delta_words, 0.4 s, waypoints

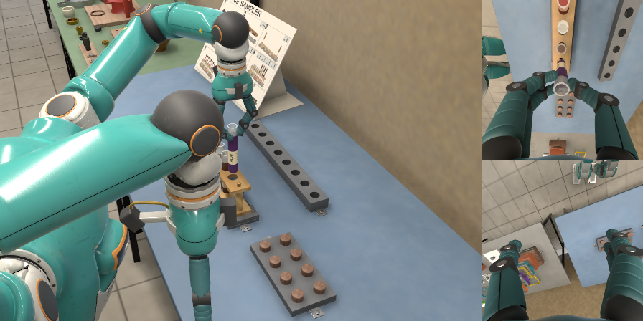R -57 512 446, 0 100 0, -11 0 99, 126, tips 0 -75 146, 12 74 147, -12 74 147. L -26 630 987, 0 100 -1, 92 0 40, 12, tips 0 15 145, 12 -15 146, -12 -13 146. Base. Camera 856, -1 58 81, 100 1 0

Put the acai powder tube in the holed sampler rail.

R right 0 L left 2 down 30 near 3 cw 1 close 12t500489496i500509497m500509497 B500500500
